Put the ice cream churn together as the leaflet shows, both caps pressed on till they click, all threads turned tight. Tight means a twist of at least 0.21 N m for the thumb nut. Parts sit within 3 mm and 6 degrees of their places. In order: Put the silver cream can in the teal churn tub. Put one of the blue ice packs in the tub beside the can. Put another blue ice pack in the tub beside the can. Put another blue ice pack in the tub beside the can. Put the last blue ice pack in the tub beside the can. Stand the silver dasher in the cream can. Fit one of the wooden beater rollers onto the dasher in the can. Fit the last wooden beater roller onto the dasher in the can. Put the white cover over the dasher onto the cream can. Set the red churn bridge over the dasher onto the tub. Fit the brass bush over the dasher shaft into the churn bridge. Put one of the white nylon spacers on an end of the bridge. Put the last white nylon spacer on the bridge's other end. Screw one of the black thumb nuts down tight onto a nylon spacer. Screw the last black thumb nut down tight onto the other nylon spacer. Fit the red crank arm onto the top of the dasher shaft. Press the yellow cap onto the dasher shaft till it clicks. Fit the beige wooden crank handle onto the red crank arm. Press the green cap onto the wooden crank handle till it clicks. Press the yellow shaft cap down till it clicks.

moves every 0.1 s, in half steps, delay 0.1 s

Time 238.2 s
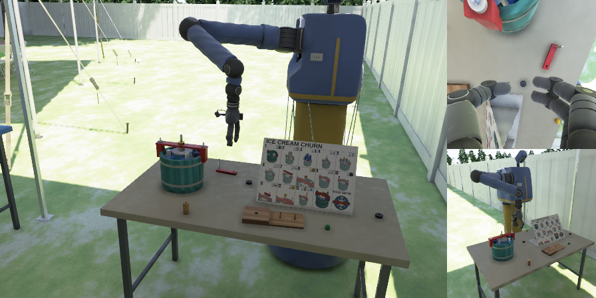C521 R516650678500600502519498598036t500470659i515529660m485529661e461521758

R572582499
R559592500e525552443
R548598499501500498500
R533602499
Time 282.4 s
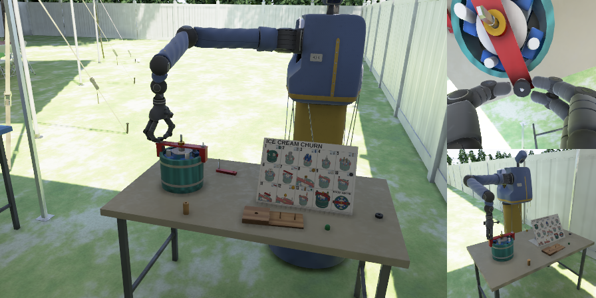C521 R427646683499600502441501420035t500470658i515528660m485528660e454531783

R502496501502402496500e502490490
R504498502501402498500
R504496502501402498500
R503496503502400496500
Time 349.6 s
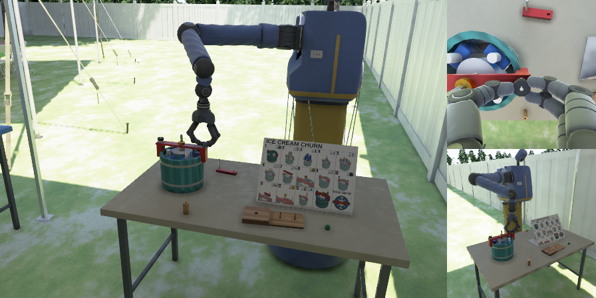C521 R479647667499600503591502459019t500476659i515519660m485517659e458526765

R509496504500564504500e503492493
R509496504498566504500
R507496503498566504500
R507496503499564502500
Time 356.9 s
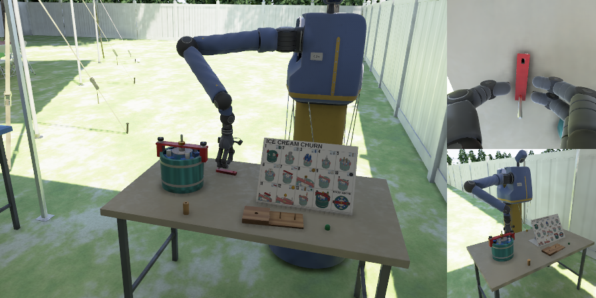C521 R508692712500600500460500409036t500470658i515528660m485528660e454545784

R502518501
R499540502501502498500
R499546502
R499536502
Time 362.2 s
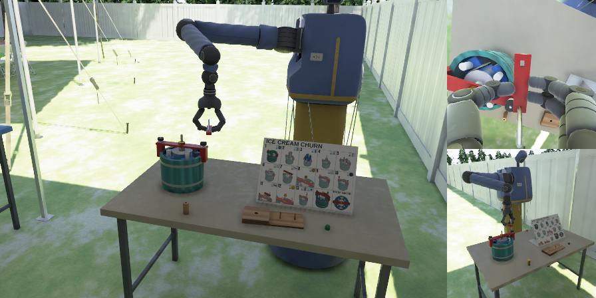C521 R485635686500600500600500503020t500477658i515520660m485520659e454522786

R484480478499462502500
R484482478500462500500
R482482477500462500500
R481482479500462500500
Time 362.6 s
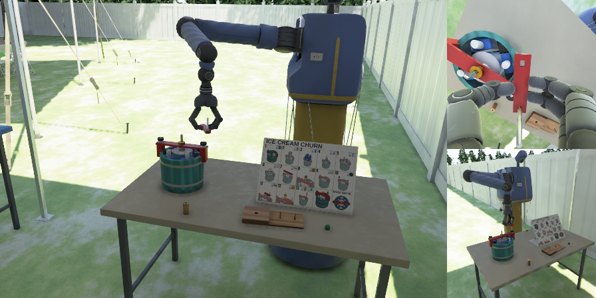C521 R481632681500600500595500531020t500477658i515520660m485520659e455519783

R483482479499462502500
R484482478499462502500e505486483
R484484478499462502500
R482486477500462500500
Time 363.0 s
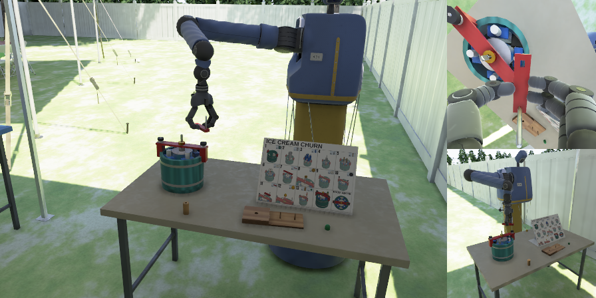C521 R477629676499600500582501557020t500477658i515520660m485520659e456517779

R482488477500460500500
R482490477500460500500
R483494479499462502500t500510496
R485500480499464502500
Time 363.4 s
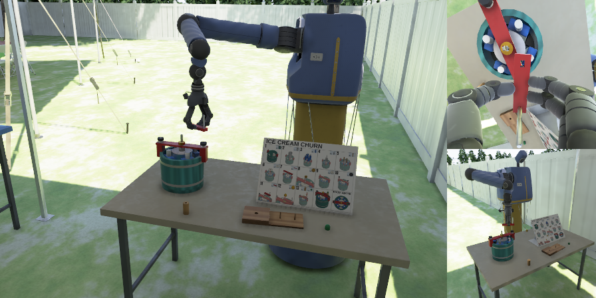C521 R472628671500600500563500578020t500477658i515520660m485520659e457515775

R490514487499474502500
R496524494500484500500
R500518500e501502492
R502506501e501502492
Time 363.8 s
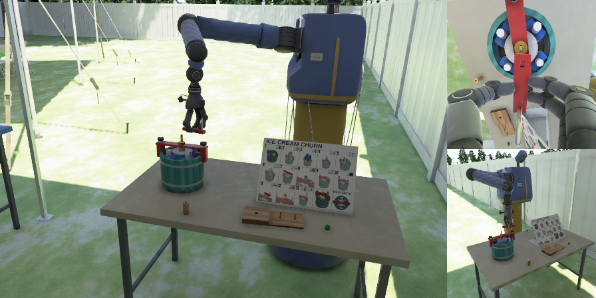C521 R469631668499600500546501589020t500477658i515520660m485520659e458516772

Re501504494
hold
hold
hold
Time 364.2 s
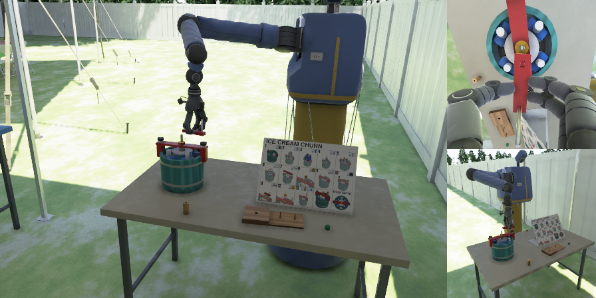C521 R469632668499600500546500589020t500477658i515520660m485520659e458516772

R501496503
R496498505498498499500
R493500506
R492500508
R493500506
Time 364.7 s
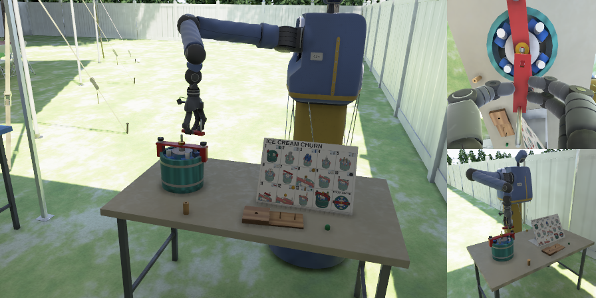C521 R468633668500600499545501589020t500477658i515520660m485520659e457516773

R491498505501500498500
R491498505
R493500506498500499500
R493500506498502499500
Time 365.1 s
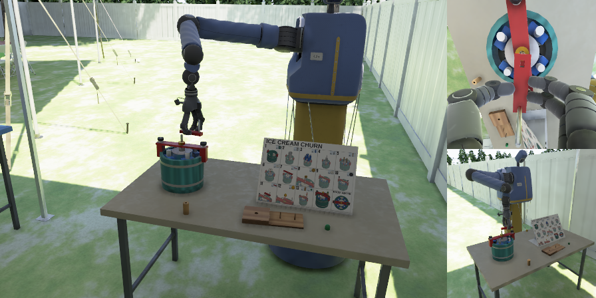C521 R466633669501600499545500589020t500477658i515520660m485520659e457517774

R492500508
R493500506
R496502505
R501504503
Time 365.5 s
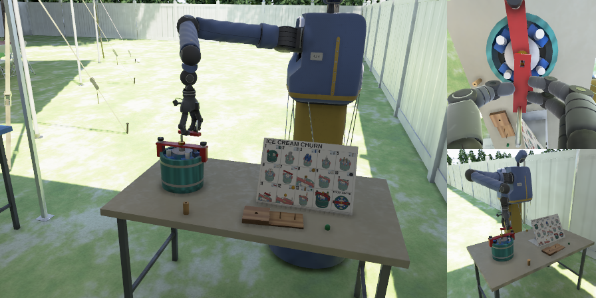C521 R464634670501600499546501589020t500477658i515520660m485520659e456518776

R504508502
R504508502
R502508501
R502508501
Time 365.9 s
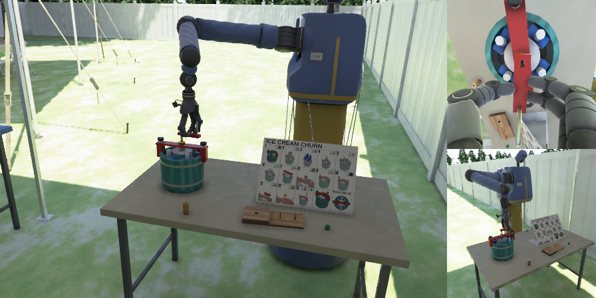C521 R463636670501600499546500589020t500477658i515520660m485520659e456519775

R504508502
R504506502498500499500
R503506503
R501506503
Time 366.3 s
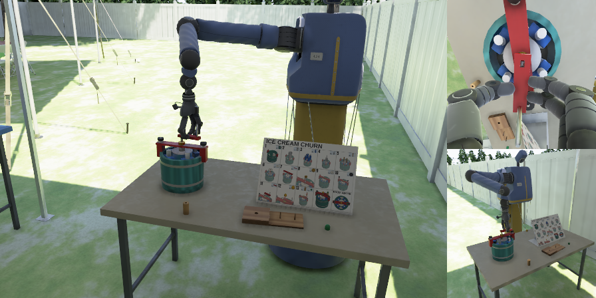C521 R463639670502600498546501589020t500477658i515520660m485520659e456520775

R502508501
R504508502e504500486
R504506502e503502488
Re501504492
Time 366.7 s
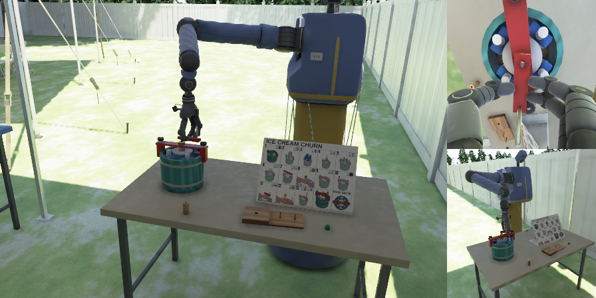C521 R463642670502600498546501589020t500477658i515520660m485520659e456520775

hold
hold
hold
R503496503500492500500
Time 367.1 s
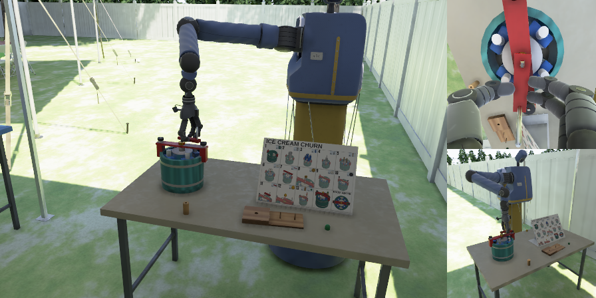C521 R463642670502600498546501589020t500477658i515520660m485520660e456520774

R506496507500484500500
R507496510500478500500
R504496511500478500500
R504496511500478500500
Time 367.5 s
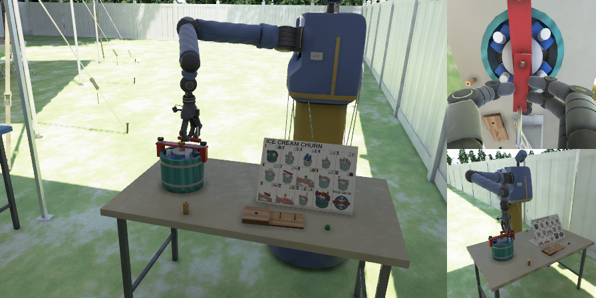C521 R464642671502600499536501593020t500477658i515520660m485520660e456520775

R505496509500478500500
R504496506
hold
R503496499500504500500
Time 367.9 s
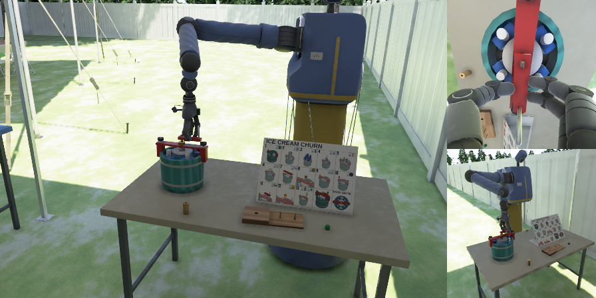C521 R464642673502600499523501597020t500477658i515520660m485520660e456520776

R503496497500510500500t500508497i500493497m500492496
Rt500503499i500497499m500497499
R502496501500504500500t500499500i500501500m500501500
Rt500498500i500502500m500502500
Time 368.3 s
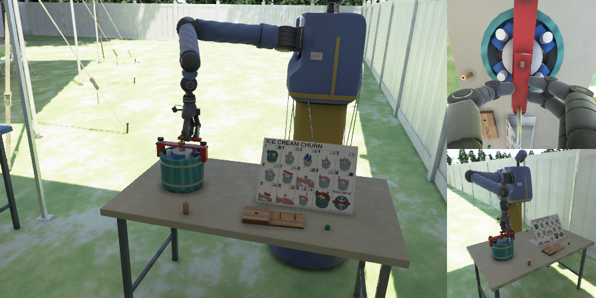C521 R464642672502600499528501596021t500476658i515520660m485520660e456520776

Rt500497500i500503500m500503500
Rt500497500i500503500m500503500
Ri500503500
Rt500499500i500503500m500503500
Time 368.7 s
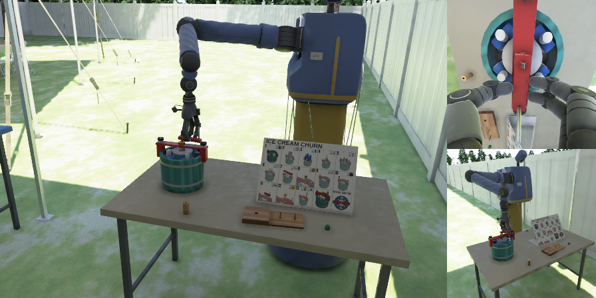C521 R464642672502600499528500596027t500473659i515523660m485523660e456520776

hold
hold
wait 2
R504470502
R504438502i500501500m500501500e502478505
